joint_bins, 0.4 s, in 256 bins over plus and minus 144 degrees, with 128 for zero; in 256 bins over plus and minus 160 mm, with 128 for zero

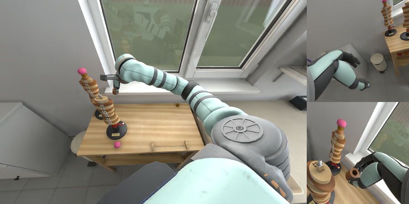R joints 57 42 -36 114 78 -114 119, 514 -104 334, 9 33 -94, 97 -25 0, 20, tips 13 21 104, 18 54 105, 4 51 106. L joints -44 63 77 121 136 -103 36, 220 500 406, 0 -21 -98, -100 -1 0, 51, tips 12 -7 104, 18 -71 105, 3 -71 105. Torso joints 314. Base. Head -33 45. Camera 90 -42 682, 55 -38 -74, -54 -84 3

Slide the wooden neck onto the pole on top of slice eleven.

138 125 125 126 137 120 138 14 128 129 128 128 127 128 128 128 128 128 128 128 128 128 128 128 162 128 128 128 128 128 128 128 128 128 128 128 128 128 128 128
